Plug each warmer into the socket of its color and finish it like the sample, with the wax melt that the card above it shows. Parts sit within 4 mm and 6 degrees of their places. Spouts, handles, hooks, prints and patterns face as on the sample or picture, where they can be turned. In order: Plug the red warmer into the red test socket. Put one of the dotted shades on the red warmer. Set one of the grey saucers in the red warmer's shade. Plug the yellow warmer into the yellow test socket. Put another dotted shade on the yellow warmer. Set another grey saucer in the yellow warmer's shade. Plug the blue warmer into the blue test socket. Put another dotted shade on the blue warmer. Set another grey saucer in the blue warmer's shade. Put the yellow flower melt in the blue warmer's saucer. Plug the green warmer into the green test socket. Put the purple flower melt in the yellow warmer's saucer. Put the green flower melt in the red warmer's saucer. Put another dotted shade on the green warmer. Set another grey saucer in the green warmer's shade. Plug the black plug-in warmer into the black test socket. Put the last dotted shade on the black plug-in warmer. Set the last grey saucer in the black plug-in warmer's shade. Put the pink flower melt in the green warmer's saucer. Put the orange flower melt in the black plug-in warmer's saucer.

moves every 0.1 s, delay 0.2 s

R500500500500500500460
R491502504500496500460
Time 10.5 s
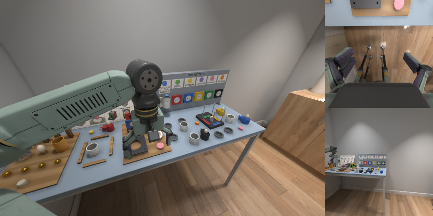C530 R489576313500600500595500531120e416543266

R477505511500491500460
R463508518501481500460
R455510522501471501460
R453511523502464502460e497496473
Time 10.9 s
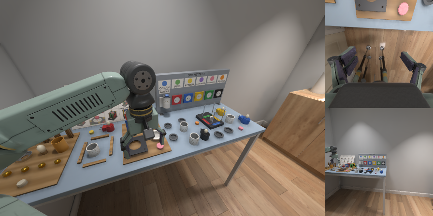C530 R483578315500600500592500539105e415544264

R453511523502462502500e500492476
R455510522502461502500e502491481
R457509521501462502500e504490487
R457509522501461502500e503493494
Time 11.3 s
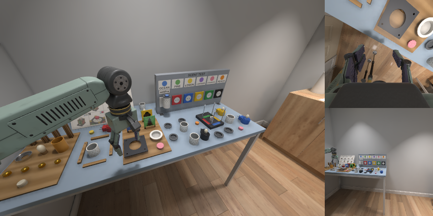C530 R466582324498600501567500574073e413544254

R457509521501462503500e498504503
R456510522501461503500e498505507
R455511523501461503500e501500508
R454510523500462503500
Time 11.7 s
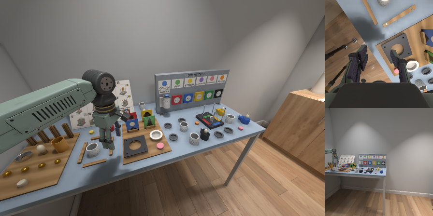C530 R446586333495600500512501599061e414543252

R453510523500464503500
R458509521500472502500
R467507517501482502500
R481504511501492501500
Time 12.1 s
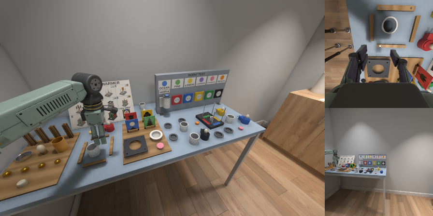C530 R427590343493600496461501592061e415542256

R492501505
hold
hold
hold
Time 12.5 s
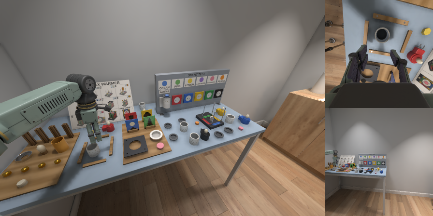C530 R420592346493600495451501587061e415543260

hold
B501499500
B505495501
B512487501
B520477502
